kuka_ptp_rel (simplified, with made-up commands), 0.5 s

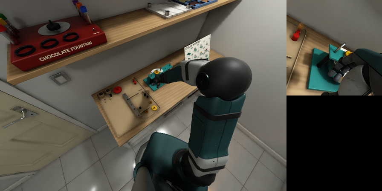R joints -34 27 115 0 0, 509 317 149, 1 0 -100, 83 55 1, 34, tips 15 22 124, 24 71 125, 7 72 125. Torso joints 704. Base. Head 26 58. Camera 2 203 782, 48 23 -85, 43 -90 0

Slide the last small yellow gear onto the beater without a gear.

PTP_REL {A1 -3.65, A2 -5.31, A3 20.55, A4 -15.14, A5 -0.01}
